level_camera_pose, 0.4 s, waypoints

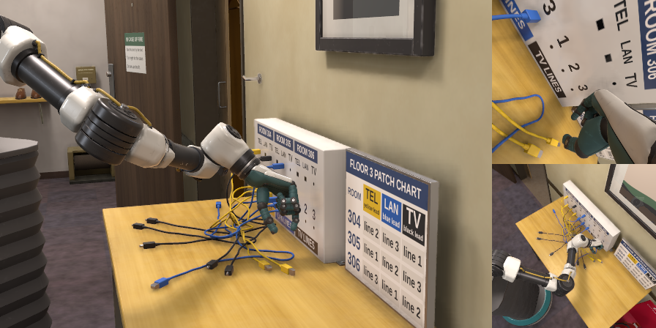R 71 412 1402, 16 87 -46, 94 0 33, 17, tips 15 25 124, 15 69 125, 6 44 74, -10 40 66, -21 39 59. Base. Camera 496, 0 19 98, 100 2 0
R518603600516587454594500533017t500500500i500500500m500500500r500500500l500500500 B500500500

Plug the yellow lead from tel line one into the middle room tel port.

R519607592531579447587500550016
